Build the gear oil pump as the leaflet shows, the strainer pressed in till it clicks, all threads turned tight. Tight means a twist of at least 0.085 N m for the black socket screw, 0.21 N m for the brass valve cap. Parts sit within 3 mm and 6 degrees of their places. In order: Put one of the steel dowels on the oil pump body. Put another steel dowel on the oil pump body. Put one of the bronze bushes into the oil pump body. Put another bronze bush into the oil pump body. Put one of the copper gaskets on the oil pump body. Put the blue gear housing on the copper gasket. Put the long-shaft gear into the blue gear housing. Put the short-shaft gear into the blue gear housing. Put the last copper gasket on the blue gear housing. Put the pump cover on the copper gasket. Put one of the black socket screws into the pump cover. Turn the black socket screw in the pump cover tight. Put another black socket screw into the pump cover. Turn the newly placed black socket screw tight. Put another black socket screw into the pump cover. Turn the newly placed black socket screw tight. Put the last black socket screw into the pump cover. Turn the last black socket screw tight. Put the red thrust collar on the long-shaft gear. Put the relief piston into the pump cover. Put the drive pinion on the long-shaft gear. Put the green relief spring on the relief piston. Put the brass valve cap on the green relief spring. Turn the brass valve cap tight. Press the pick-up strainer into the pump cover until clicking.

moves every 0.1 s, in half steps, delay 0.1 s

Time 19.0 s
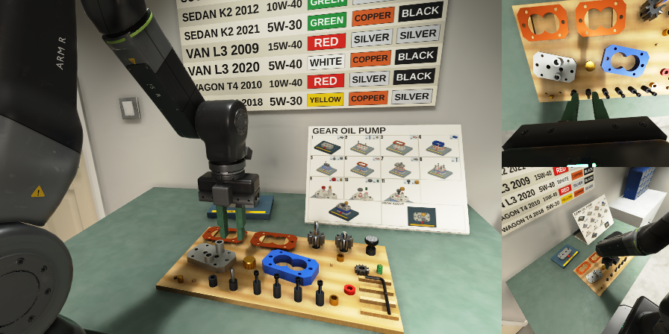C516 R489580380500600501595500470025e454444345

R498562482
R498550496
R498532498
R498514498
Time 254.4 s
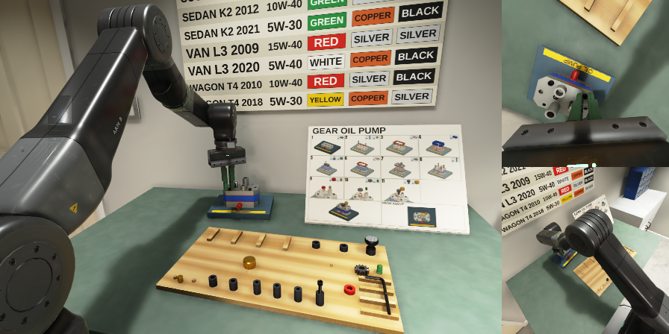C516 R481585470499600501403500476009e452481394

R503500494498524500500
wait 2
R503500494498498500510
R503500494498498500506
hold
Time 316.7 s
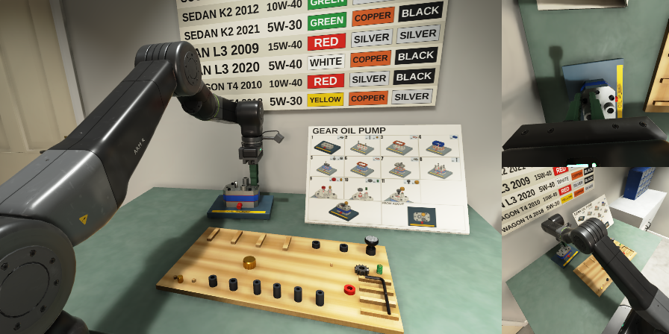C516 R502585480500600500491500400015e463495401

R496498504500380500500
R496498504500380500500
R496498504500388500500
R496498502500430500500
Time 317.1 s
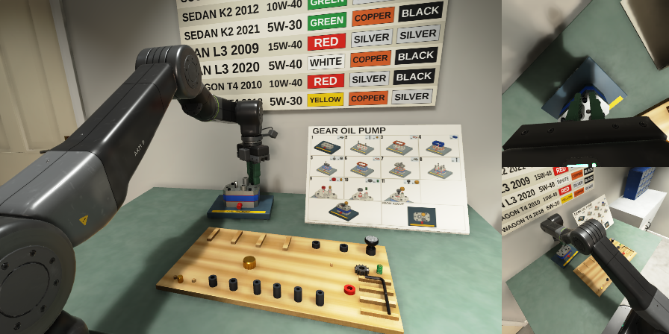C516 R502585481500600500572500430015e463497402

hold
R498498498500496500500
hold
hold
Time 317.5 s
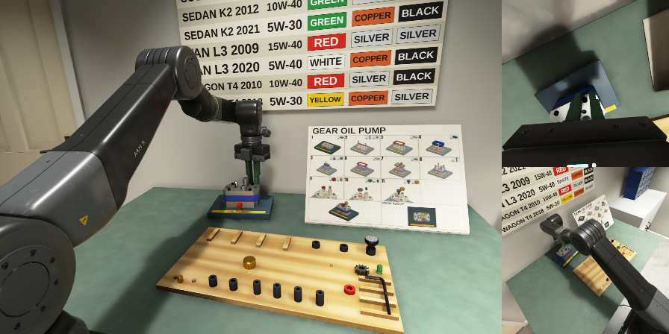C516 R501585481500600500585500447015e462497402

R500498498500500500485
hold
hold
hold
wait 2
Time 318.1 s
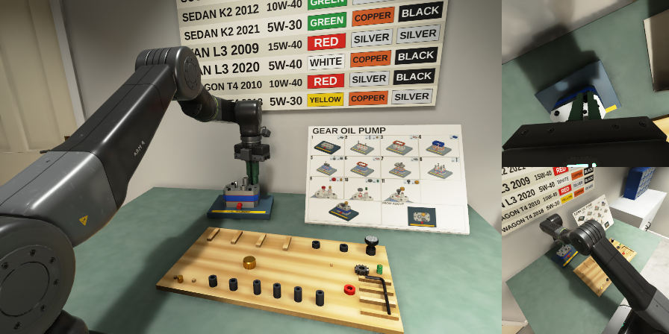C516 R501585481500600500585500447008e462498402

R502498496500510500500
R503498494500550500500
R505500492500594500500
R505500490500616500500
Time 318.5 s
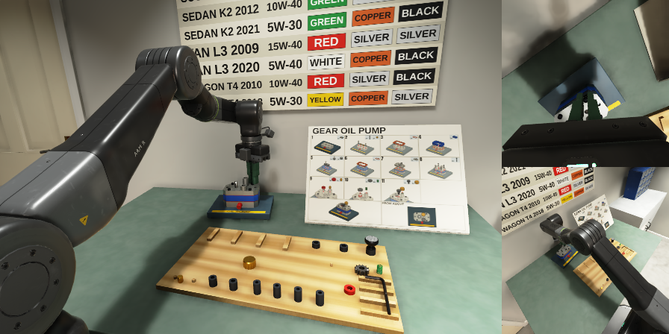C516 R501585481500600500569500427008e462497402

R505498488500620500500
R503498488498622500500
R501498488498622500500
R499498490498620500500
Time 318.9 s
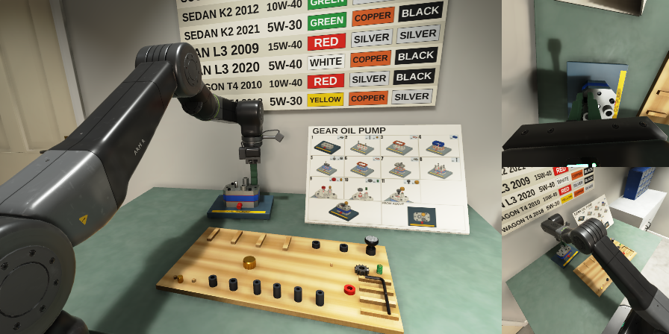C516 R502585480499600500486500401008e463496401

R499498490498612498500
R499498492500572498500
hold
hold
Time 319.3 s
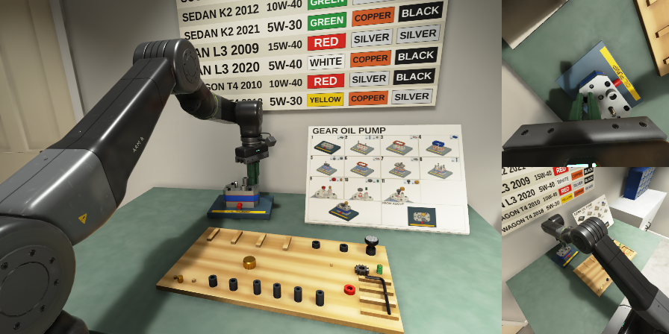C516 R501585479500600501430500429008e462494400

R502498496498502500500
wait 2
R502498496500500500510
R502498496500500500507
hold
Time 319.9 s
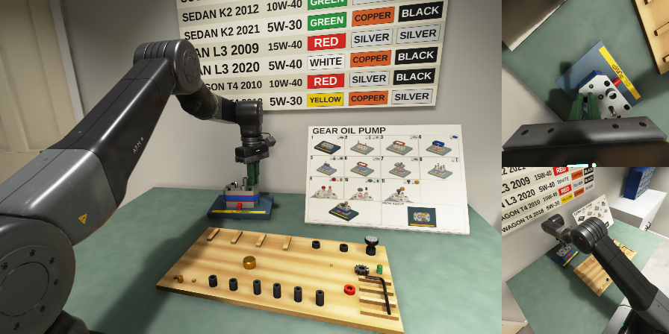C516 R501585479499600500429500430008e463495400

hold
hold
hold
R498500498500492500500
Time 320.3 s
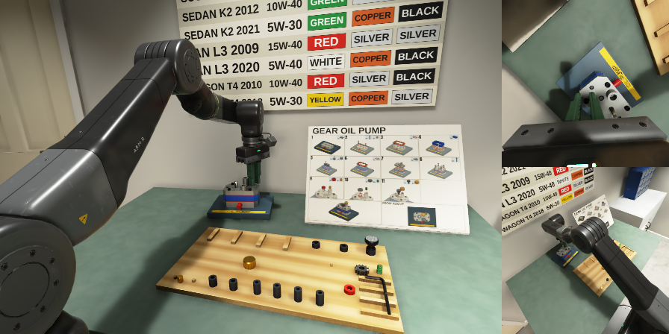C516 R502585478500600500429500430015e463495400

R500500500500450500500
R502498502500406500500
R502496504500384500500
R499496506502380500500
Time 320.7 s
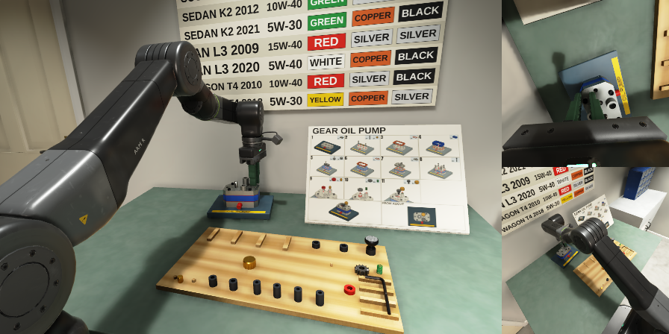C516 R502585479500600500469500405015e463495401

R497498506502380500500
R498500504500380500500
R496500504500380500500
R496498504500390500500
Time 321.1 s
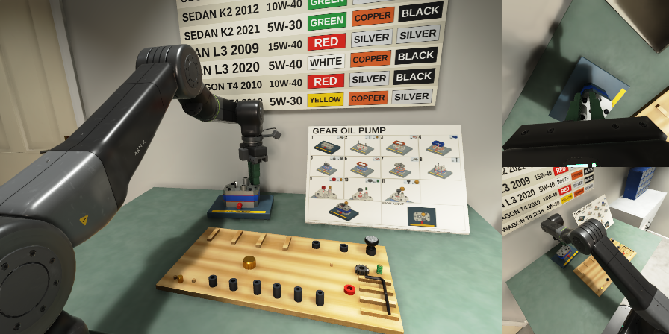C516 R502585481500600500555500416015e463497401

R496498502500430500500
hold
hold
hold
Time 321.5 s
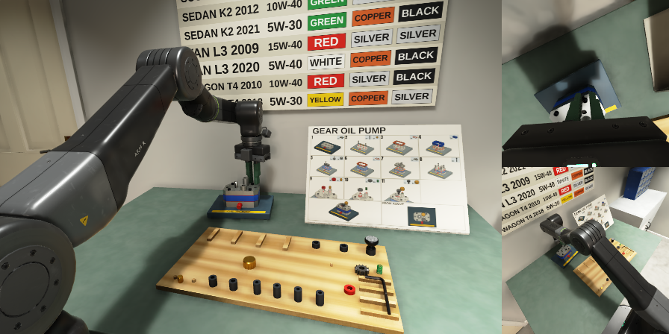C516 R501585481500600500584500446015e463498402

R500498498500500500485
hold
hold
hold
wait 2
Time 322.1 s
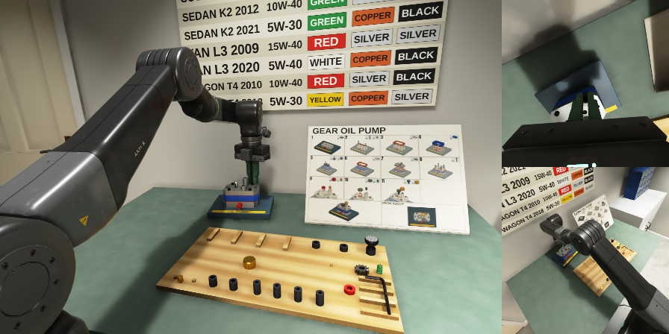C516 R501585482500600500584500446008e463498402

R503498494500526500500
R505498492500574498500
R505498490500608498500
R505498488500620500500
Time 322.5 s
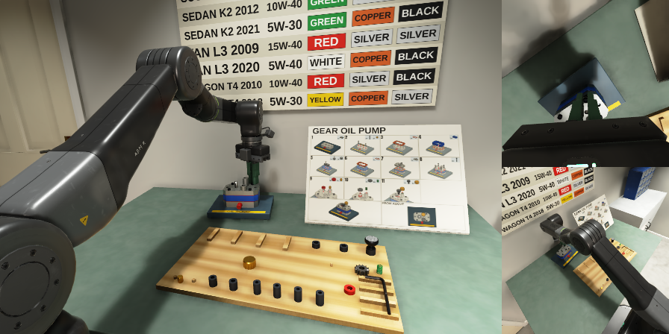C516 R501585481500600500569500427008e463497402

R503498488500622500500
R501498488498622500500
R499498488498620500500
R497498490500620500500
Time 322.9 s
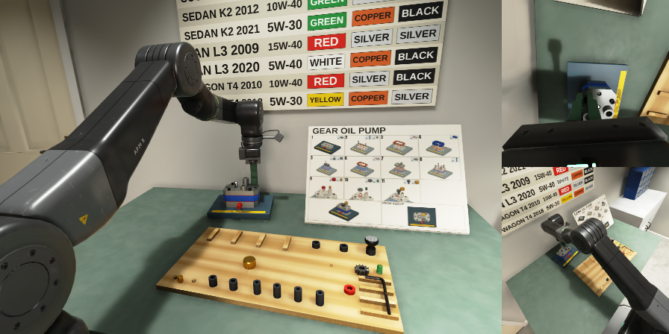C516 R502585480500600500486500401008e463496401

R499498492500594500500
R499498494498548500500
hold
hold
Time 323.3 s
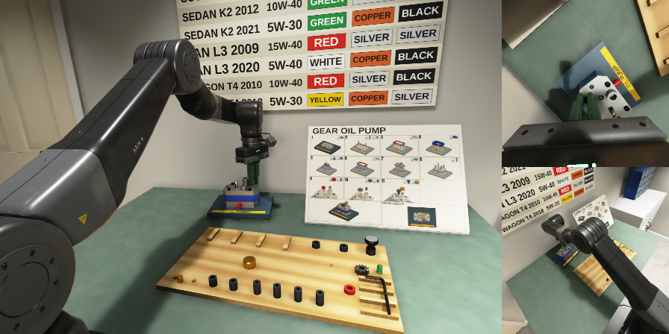C516 R501585479500600500430500429008e463495400

hold
R500498496500500500510
R500498496500500500507
hold
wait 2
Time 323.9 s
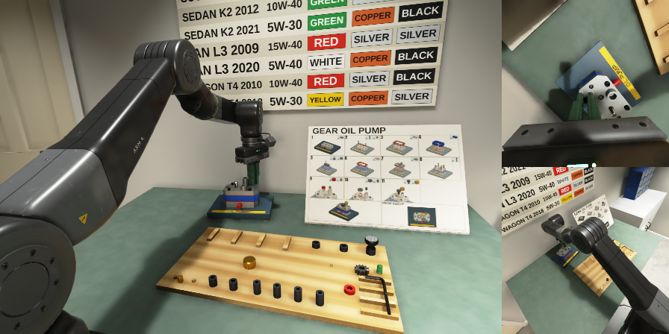C516 R502585479500600500429500429015e463495400

hold
R500498500500476500500
R502498502500434500500
R502498502500404500500
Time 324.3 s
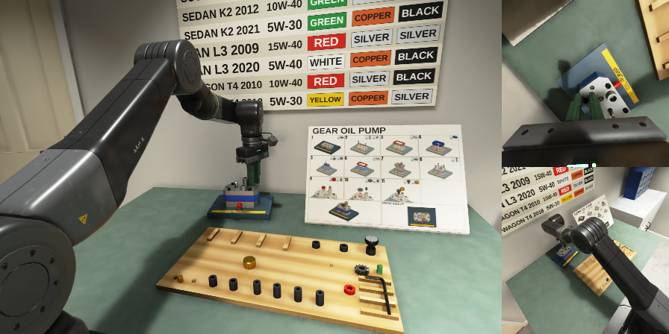C516 R502585479500600500439500420015e463495400

R500498504502394500500
R498498504502392500500
R496498504500392500500
R496498502500392500500
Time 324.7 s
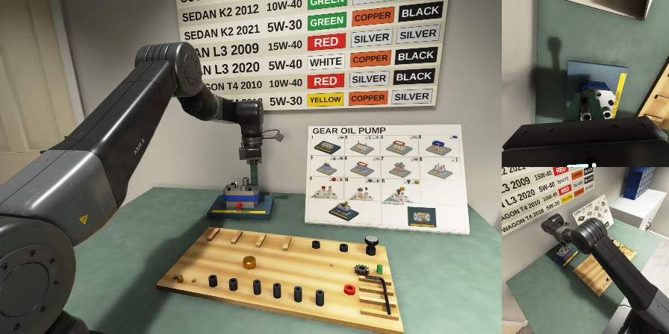C516 R502585480500600500514500401015e463496401

R496498502500392500500
R498498500500418500500
R498498500500460500500
hold
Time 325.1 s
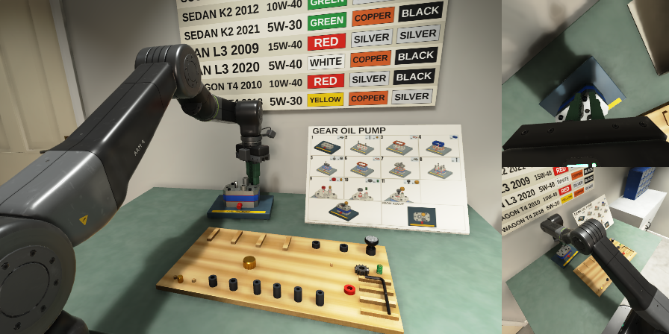C516 R501585481500600500572500431015e462497401

hold
hold
R498500498500500500485
hold
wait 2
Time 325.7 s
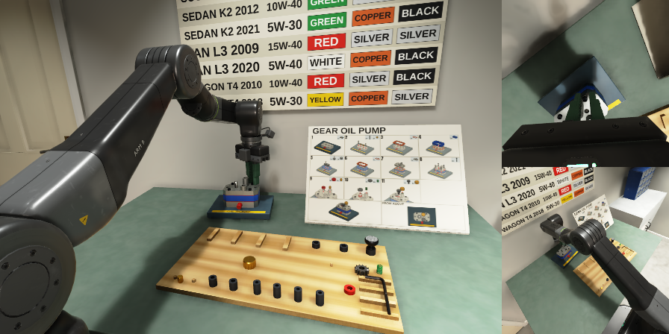C516 R501585481500600500573500432011e462497402

hold
hold
R503498494500520500500
R503498494500556500500
R503498494500580500500
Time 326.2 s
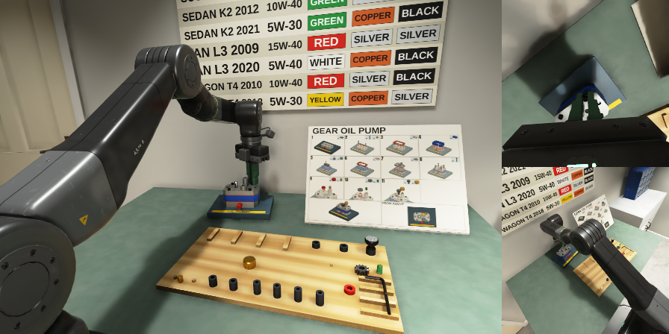C516 R501585481500600500570500428009e462497401

R503498492500588498500
R503498494500570500500
R503498494500536500500
hold
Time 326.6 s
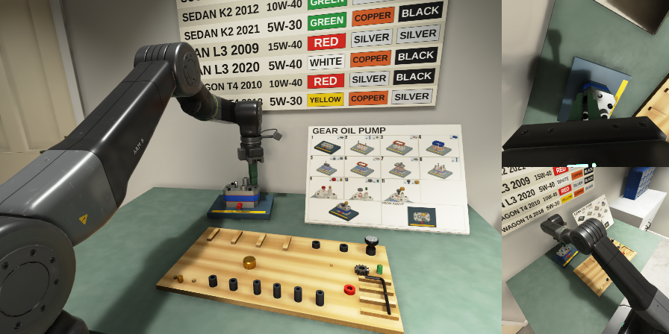C516 R501585480500600500521500402008e462496401

hold
R503498494498544500500
R503498492498578500500
R501498492500560500500
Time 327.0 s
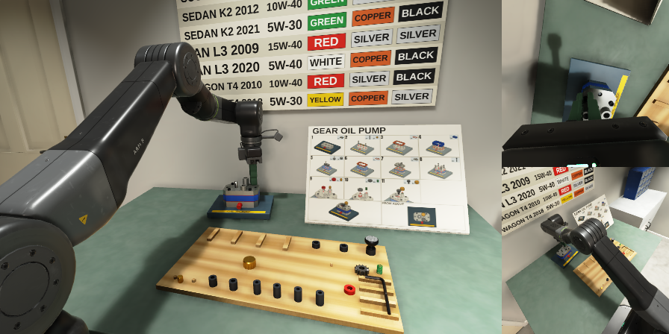C516 R501585480499600500504500400008e463496401

R501498494500524498500
hold
hold
R500498496500502500510
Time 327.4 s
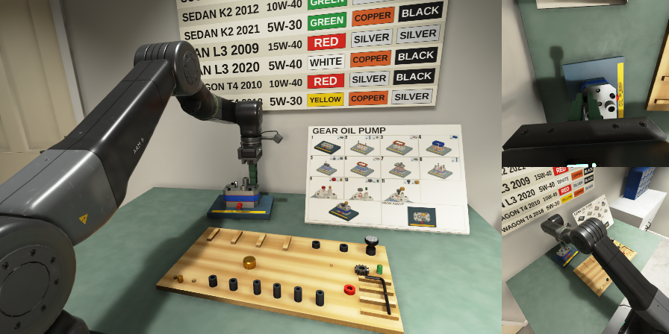C516 R501585480500600501478501402008e462495401

R500498496500502500506
hold
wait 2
R500496498500500500500
R500498498500494500500
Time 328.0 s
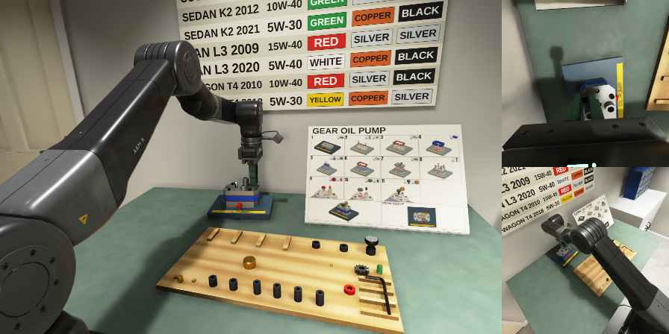C516 R502585479500600500477500403014e463495401

R498498500500462500500
R498498502500426500500
R498498502500410500500
R500498502500408500500
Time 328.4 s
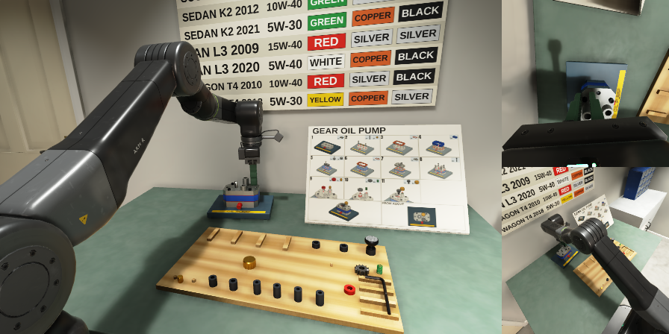C516 R502585480500600500506500400014e463496401

R498498502500406500500
R496500500500412500500
R498500498500446500500
R500498498500482500500
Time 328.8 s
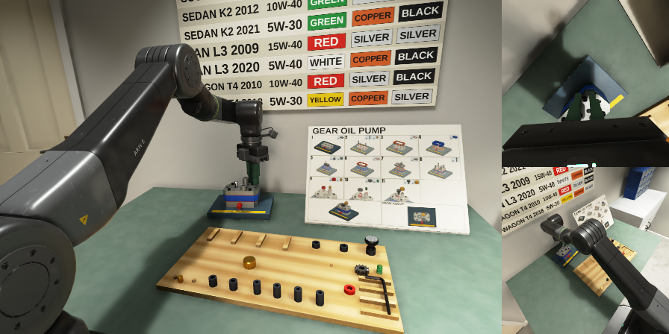C516 R501585481500600500567500426014e462496401

hold
R498498498500500500500
R498498498500500500486
hold
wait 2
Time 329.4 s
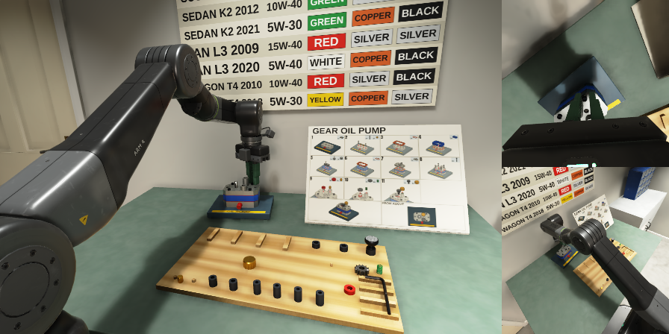C516 R501585481500600500573500432014e462497401

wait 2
R500500496
R500506496
R502512496500506500500
R503514494500540500500
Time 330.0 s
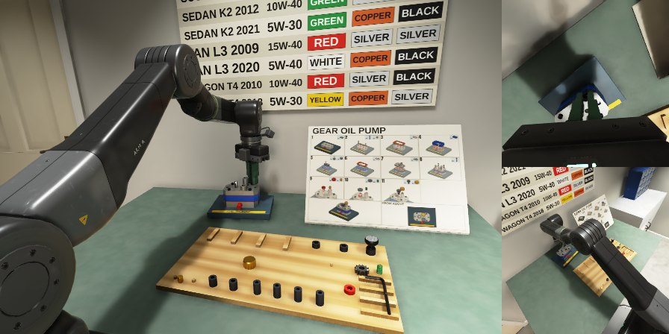C516 R501585481500600500573500432008e462497402

R503514494498578500500
R503512492498594500500
R503512492500596500500
R501512492500596500500
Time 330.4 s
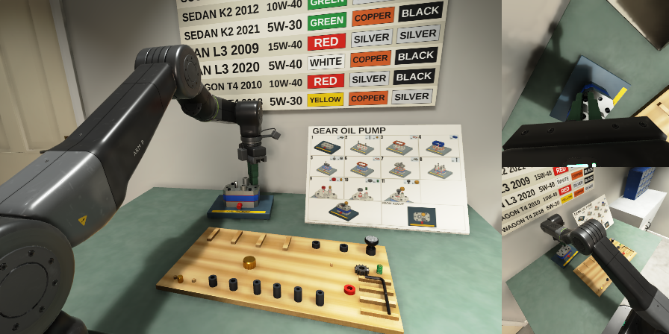C516 R501585480500600500535500406009e463497402

R499512492498596500500
R499512492498598500500
R499512492498592500500
R499506494500560500500
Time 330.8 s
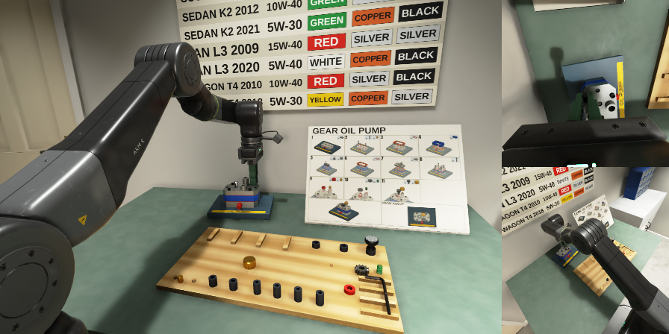C516 R502585480500600500466500406009e463496401

R498498496
hold
hold
R498498498500500500510
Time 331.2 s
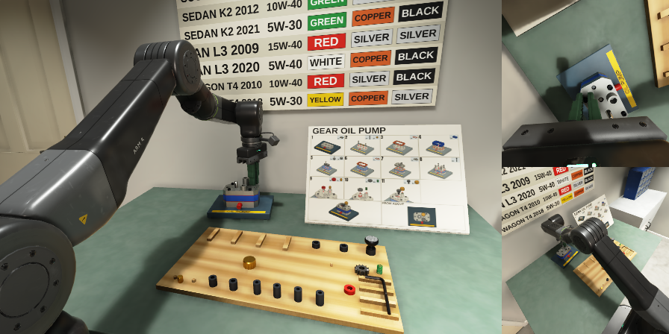C516 R502585479500600500443500418009e463495401

R498498498500500500506
hold
hold
hold
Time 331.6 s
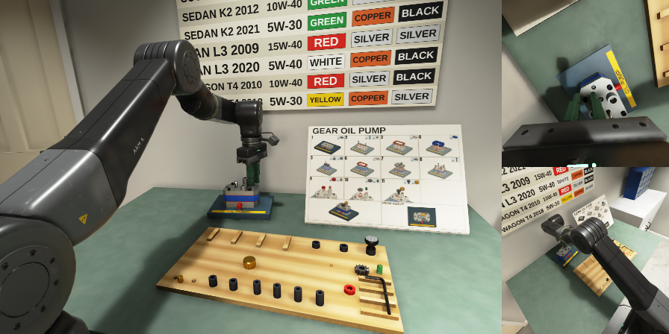C516 R501585479500600500443500418019e462495401

hold
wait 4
R500476498
R500452498
R498432496500498500500
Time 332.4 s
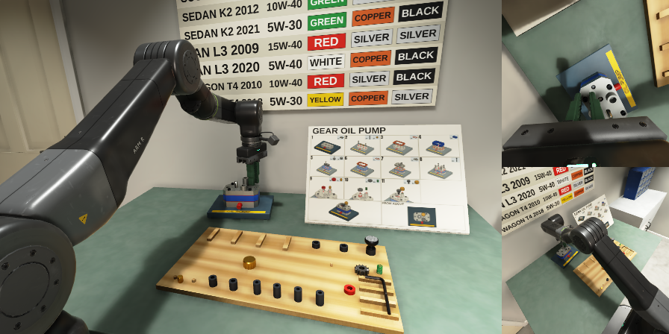C516 R501584479500600500443500418015e462494400

R497430492500490500500
R496446483500468500500
R495474473500446500500
R495498467500434500500
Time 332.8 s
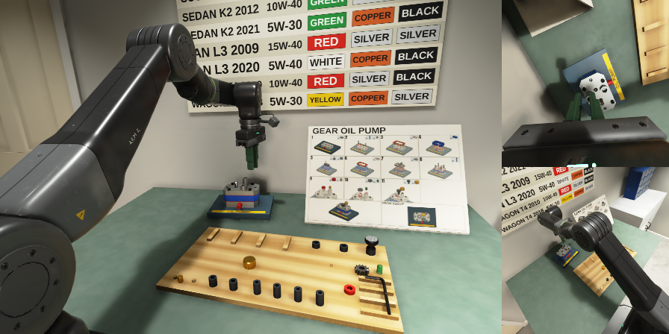C516 R501570478500600500453500412015e461488397

R496510465500430500500
R494524465498428500500
R493534467500432500500
R495546475500450500500
